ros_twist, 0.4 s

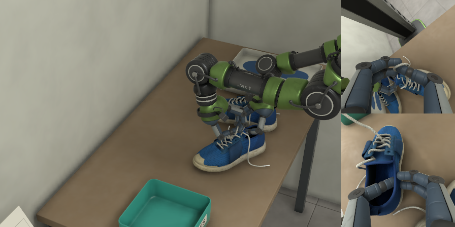R 485 17 55, 37 56 -75, 83 -56 0, 1, tips 0 -10 129, 12 6 129, -12 9 130. L 440 166 184, -64 -33 -69, 41 60 -68, 0, tips 0 3 129, 12 -2 130, -12 -6 130. Base. Camera 23 1438 1213, 37 -72 -59, -89 -45 -1

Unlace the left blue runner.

right_twist: {linear: {x: 0.000, y: 0.000, z: 0.000}, angular: {x: 0.00, y: 0.00, z: 0.00}}
right_gripper: {position: 0.001}
right_thumb: {thumb_x: 0.000, thumb_y: 0.000, thumb_z: 0.000}
right_index: {index_x: 0.000, index_y: 0.000, index_z: 0.000}
right_middle: {middle_x: 0.000, middle_y: 0.000, middle_z: 0.000}
left_twist: {linear: {x: -0.070, y: 0.049, z: -0.084}, angular: {x: 0.09, y: -0.44, z: 0.23}}
left_gripper: {position: 0.000}
left_thumb: {thumb_x: 0.000, thumb_y: 0.000, thumb_z: 0.000}
left_index: {index_x: 0.000, index_y: 0.000, index_z: 0.000}
left_middle: {middle_x: 0.000, middle_y: 0.000, middle_z: 0.000}
cmd_vel: {linear: {x: 0.000, y: 0.000}, angular: {z: 0.000}}
